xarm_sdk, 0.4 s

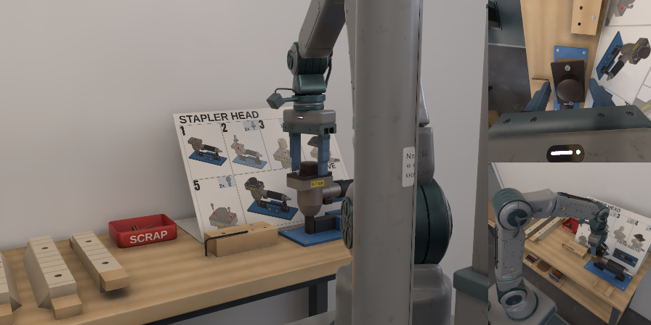R 468 -165 154, -1 0 -100, 98 17 -1, 66. Camera -392 457 355, 87 -47 -18, -48 -88 -3
arm.set_servo_cartesian([468.0, -165.3, 153.9, -179.4, 0.1, 100.0])
arm.set_gripper_position(513)

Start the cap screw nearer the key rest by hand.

arm.set_servo_cartesian([473.3, -197.5, 158.4, -179.4, 0.1, 90.4])
